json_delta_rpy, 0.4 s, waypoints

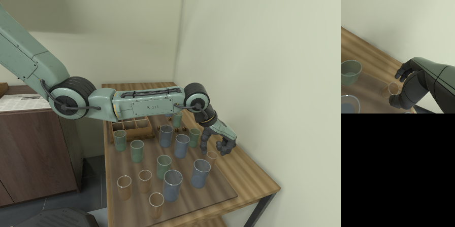R 362 -673 906, 0 0 -100, 47 -88 0, 52, tips 19 20 149, 31 91 150, 8 92 150, -13 48 79. Base. Camera -159 -619 1331, 84 21 -50, 30 -95 10

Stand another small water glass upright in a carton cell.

{"arm": {"position": {"x": 0.5, "y": -0.4, "z": -15.5}, "grip": 0.36, "thumb": {"thumb_x": 0.1, "thumb_y": 6.1, "thumb_z": 0.0}, "index": {"index_x": 0.0, "index_y": -6.3, "index_z": 0.0}, "middle": {"middle_x": 0.0, "middle_y": -6.3, "middle_z": 0.0}, "ring": {"ring_x": 0.0, "ring_y": 0.3, "ring_z": -0.1}}, "base": {"forward": 0.1, "left": 0.0, "turn_left": 0.0}}
